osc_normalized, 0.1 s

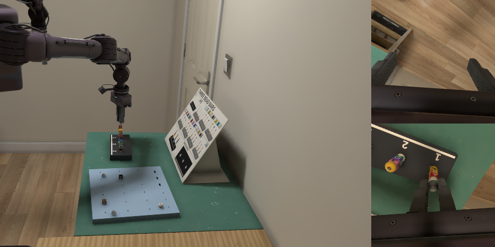R 563 -15 118, 0 0 -100, 4 100 0, 15. L 350 374 320, 0 0 -100, 0 100 0, 110. Base. Camera -267 -1477 764, 59 72 -36, 79 -61 8

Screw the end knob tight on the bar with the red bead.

[0.000, 0.000, 0.000, 0.000, 0.000, 0.000, 0.46, 0.000, 0.000, 0.000, 0.000, 0.000, 0.000, -1.00, 0.000, 0.000, 0.000]
